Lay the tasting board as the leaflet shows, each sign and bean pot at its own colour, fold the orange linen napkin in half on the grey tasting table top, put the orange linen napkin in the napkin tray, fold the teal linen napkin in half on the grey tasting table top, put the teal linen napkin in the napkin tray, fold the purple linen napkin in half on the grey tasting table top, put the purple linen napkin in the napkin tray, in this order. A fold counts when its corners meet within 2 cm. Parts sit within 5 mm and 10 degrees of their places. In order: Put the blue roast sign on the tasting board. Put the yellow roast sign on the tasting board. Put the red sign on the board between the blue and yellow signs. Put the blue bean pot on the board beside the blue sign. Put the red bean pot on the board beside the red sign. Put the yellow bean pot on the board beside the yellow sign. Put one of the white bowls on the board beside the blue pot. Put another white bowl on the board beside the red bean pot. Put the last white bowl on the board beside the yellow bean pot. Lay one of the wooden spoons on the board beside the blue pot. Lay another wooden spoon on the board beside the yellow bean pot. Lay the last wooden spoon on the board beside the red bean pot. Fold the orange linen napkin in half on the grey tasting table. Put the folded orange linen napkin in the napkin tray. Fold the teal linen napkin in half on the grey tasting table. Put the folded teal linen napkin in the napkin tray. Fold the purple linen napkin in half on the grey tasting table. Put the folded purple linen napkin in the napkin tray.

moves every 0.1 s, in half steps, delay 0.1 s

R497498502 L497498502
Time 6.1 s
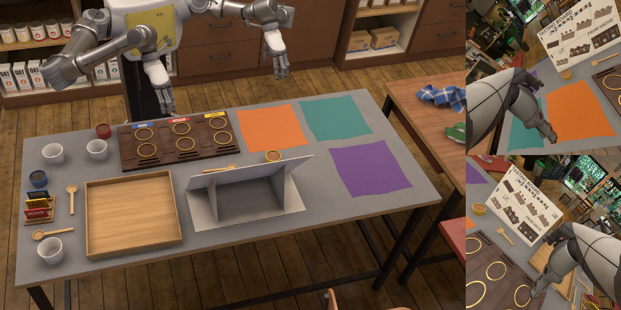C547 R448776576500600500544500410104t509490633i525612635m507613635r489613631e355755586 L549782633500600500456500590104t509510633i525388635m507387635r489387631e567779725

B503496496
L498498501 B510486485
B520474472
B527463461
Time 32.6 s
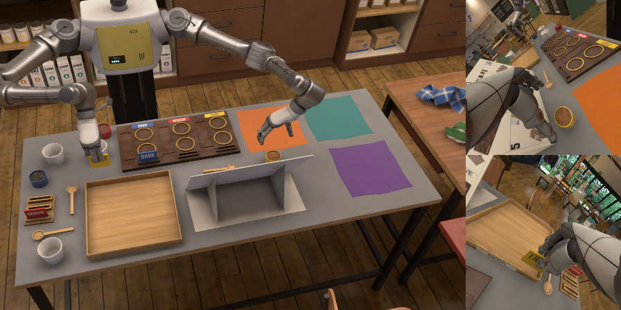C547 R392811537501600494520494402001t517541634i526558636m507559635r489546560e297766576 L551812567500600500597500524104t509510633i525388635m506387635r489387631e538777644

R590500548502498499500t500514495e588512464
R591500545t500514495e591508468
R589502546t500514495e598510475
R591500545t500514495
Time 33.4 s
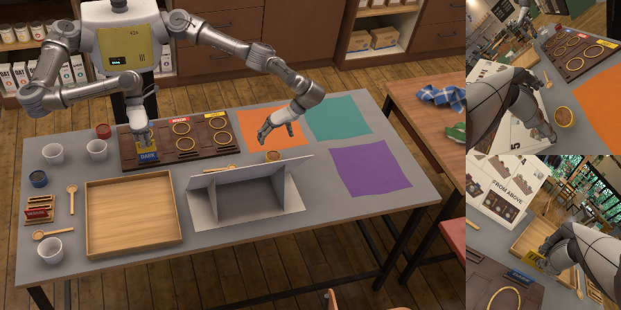C547 R431812556501600495521495402001t517541634i526558636m507559635r489546560e337769566 L551812567500600500597500524104t509510633i525388635m506387635r489387631e538777644

R595504537499498498500t500514495i498493497e600510508
R593504535t500514496e601508512 Le494496492
R593506535t500514496e599508519
R595506534t500513496e598488522
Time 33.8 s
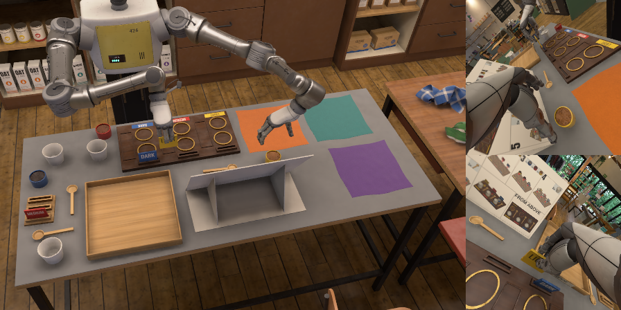C547 R449813563501600495522495403001t517541634i525559635m507559635r489546560e359769567 L551811567500600500597500524104t509510633i525388635m506387635r489387631e538776645

R594500533t500513495e596470526
R592504534499498498500t500513495e595464534
R594500533t500513495e593464541
R590504530t500513495e588484544
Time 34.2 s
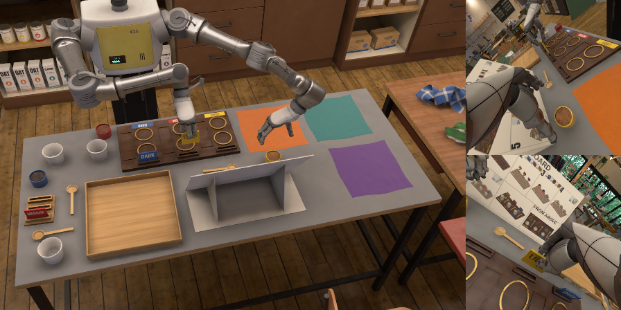C547 R472814571500600495523495403001t517541634i525559635m507559635r489546560e379764574 L551812567500600500597500524104t509510633i525388635m506387635r489387631e538776645

R581502529t500513495e581498545
R568502524t500513496e570508540
R557500520t499513496
R541502515t499513496
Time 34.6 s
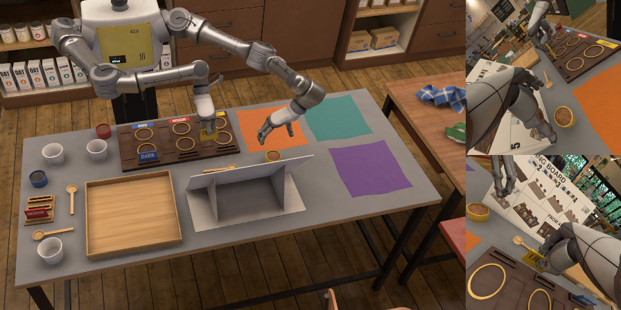C547 R488815576500600495523495403001t517541634i525559635m507559635r489546560e396761583 L551812567500600500597500524104t509510633i525388635m506387635r489387631e538776645

R527500510t499513495
R514498505t499513495e515490514
Rt499513495e510494507
Rt499513496
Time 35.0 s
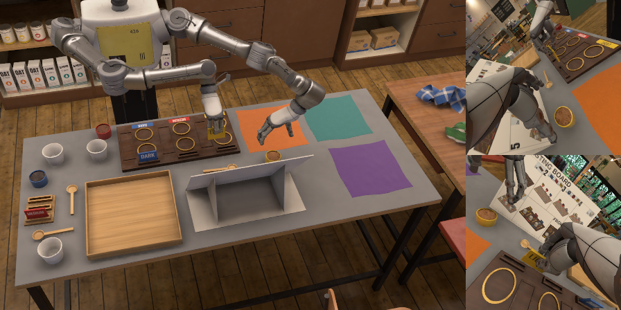C547 R495816579501600495523495403001t517541634i525559635m507559635r489546560e402761588 L551812567500600500597500524104t509510633i525388635m506387635r489387631e538776645

Rt499513496
Rt499513496
Rt499513495
Rt499513495
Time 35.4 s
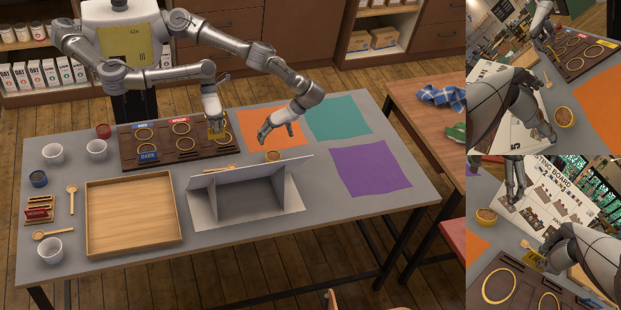C547 R495816578501600495523495403001t517541634i525559635m507559635r489546560e402761588 L551812567500600500597500524104t509510633i525388635m506387635r489387631e538777645

Rt499513495
R496498501t499513496
Rt499513496
Rt499513496i499493498
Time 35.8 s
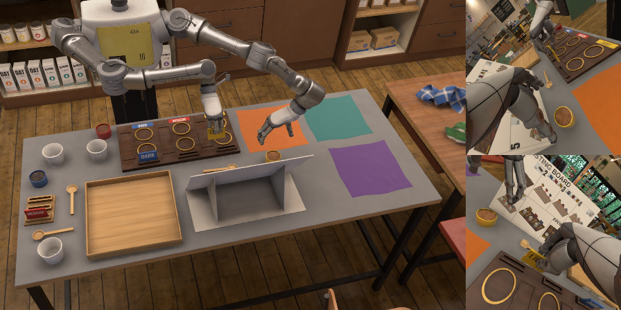C547 R495816578501600495523495403001t517541634i525559635m507559635r489546560e402761588 L551812567500600500597500524104t509510633i525388635m506387635r489387631e538777645

Rt499513495
Rt499513495 B500501500
Rt499513495 B502508500
Rt499513495 B504519500
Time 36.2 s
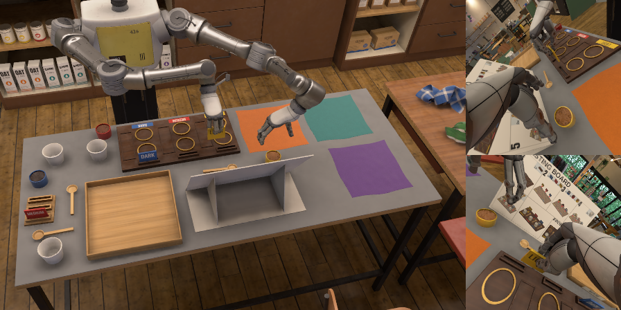C547 R495816578502600495523495403001t517541634i526559636m507559635r489546560e402761588 L551811567500600500597500524104t509510633i525388635m506387635r489387631e538777645

Rt499513495 B505526500
Rt498513495 B504524500
Rt498513496 B503513500
Rt498513496
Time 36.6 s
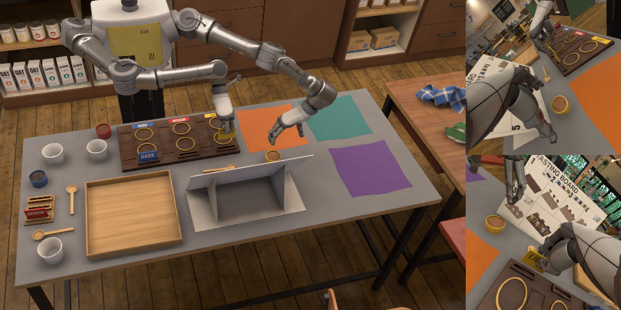C547 R506816579501600495523495403001t517541634i526559636m507559635r489546560e412761589 L563813567499600500597501524104t509510633i525388635m506387635r489387631e547777645

Rt498513496
Rt498513495
Rt498513495
Rt498513495
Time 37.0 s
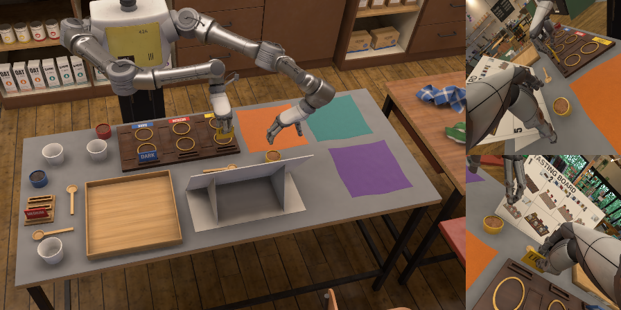C547 R504815579502600495523495403001t517541634i526559636m507559635r489546560e411760588 L560811567500600500597500523104t509510633i525388635m506387635r489387631e548777645

Rt498513495
R494496502t498513496
Rt498513496
Rt498513496
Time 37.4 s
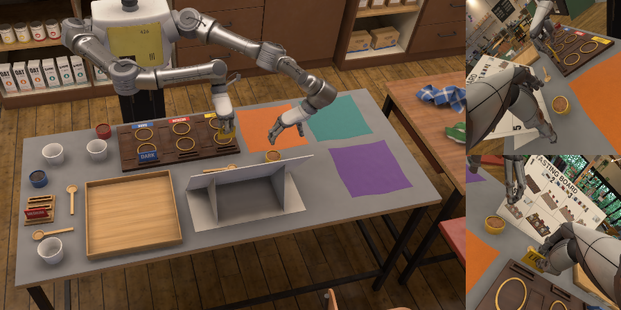C547 R505816579501600495523495403001t517541634i526558636m507559635r489546560e412761588 L561812567500600500597500524104t509510633i525388635m506387635r489387631e548777645

Rt498513495
R498502501t498513495
R498508501t498513495e505502504
R497518502t498513495e509498506
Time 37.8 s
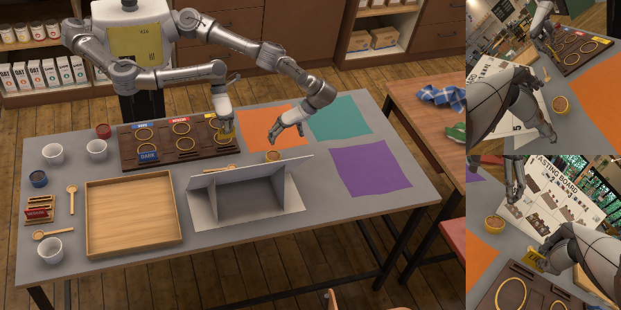C547 R505816579501600495523495403001t517541634i526559636m507559635r489546560e412761588 L561812567500600500597500524104t509510633i525388635m506387635r489387631e548777645

R497528502t498513496e508494507
R498532501t498513496e509494508
R500532500t498513496e512498509
R498530501500498500500t498513495e510502507
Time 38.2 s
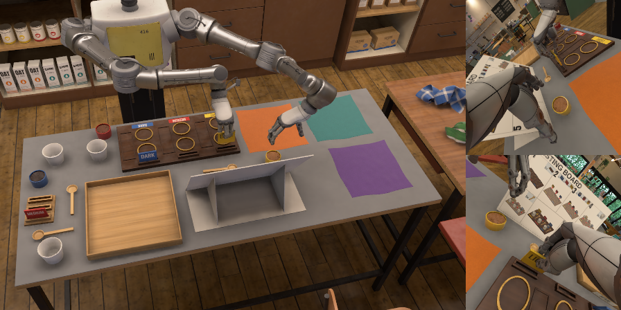C547 R505823579501600494523494403001t517541634i526558636m507559635r489546560e413759589 L561812567500600500597500524104t509510633i525388635m506387635r489387631e548777645

R498524501t498513495e508500507
R498516501t498513495e508502507
R497512502t498513496e509506506
R496512501t498513496
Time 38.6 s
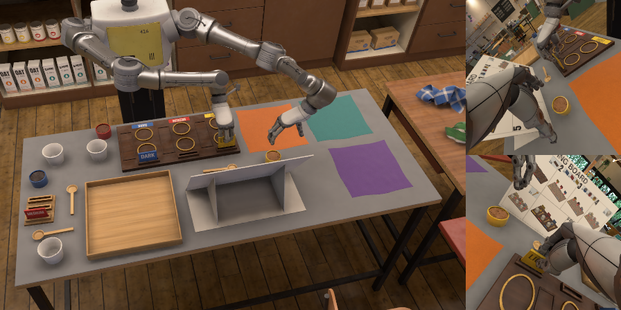C547 R505828579501600495524495403001t517541634i526558636m507559635r489546560e414758590 L561812567500600500597500524104t509510633i525388635m506387635r489387631e548777645

R497512502t498513496
R498512501t498513495
R498512501t498513495
R497508502t498513495
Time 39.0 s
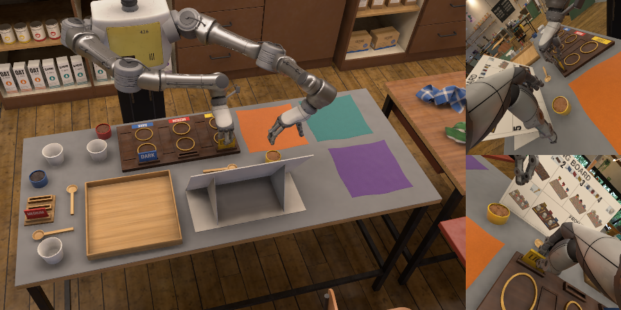C547 R505831579501600495524495403001t517541634i526559636m507559635r489546560e414760590 L561812567500600500597500524104t509510633i525388635m506387635r489387631e548777645

R497504502t498513496
Rt498513496
Rt498513496
Rt498513496
Rt499507498i499496499m500497499
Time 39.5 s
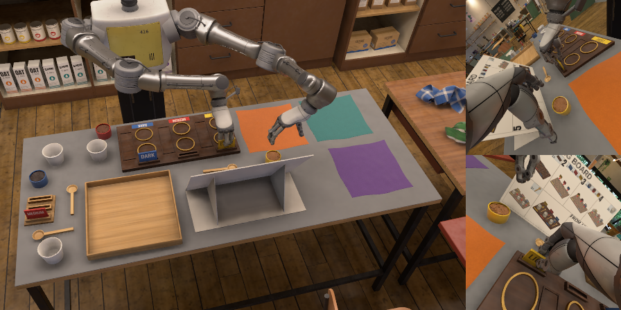C547 R505832579501600495524495403001t517541634i526559636m507559635r489546560e415761590 L561812567500600500597500524104t509510633i525388635m506387635r489387631e548777645

Rt500501500i500499500m500499500
Rt500499500i500501500m500501500
hold
Rt500500499i500501500m500501500
Rt500499500i500501500m500501500
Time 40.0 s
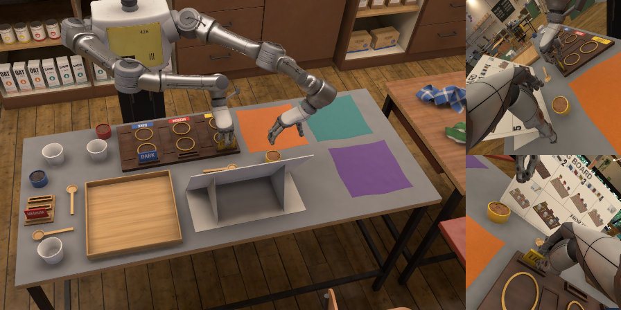C547 R505832579501600495524495403004t517539635i526560636m507560635r489546560e415761590 L561812567500600500597500524104t509510633i525388635m506387635r489387631e548777645

Rt499496500i500504500m500504500
Rt499494500i500508499m500506500r500498505
Rt499496500i500506499r500497507
Rm500503500r500498508
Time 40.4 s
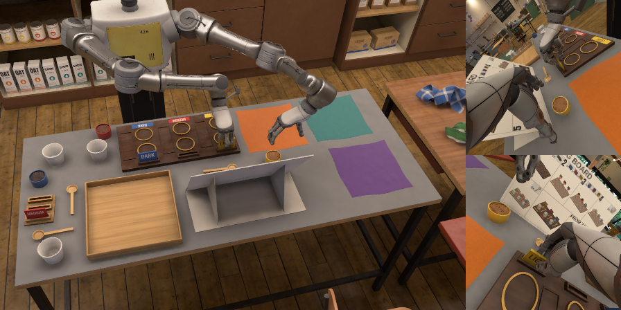C547 R505832579501600495524495403015t516534634i526566635m507565635r489545563e415761590 L561812567500600500597500524104t509510633i525388635m506387635r489387631e548777645

Rr500499506
hold
Rr500500502
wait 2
R497488502
